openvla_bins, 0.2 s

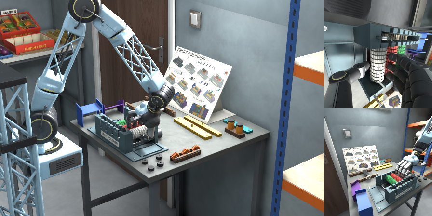R -99 95 2342, -36 53 77, -47 -82 34, 48, tips 0 -36 176, 30 35 178, 0 35 178, -30 36 178. Base. Camera 1104, 0 -92 -40

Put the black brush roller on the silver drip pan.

133 117 116 126 129 126 80 128 128 128 128 128 128 128 128 128 128 128 128 128 128 128
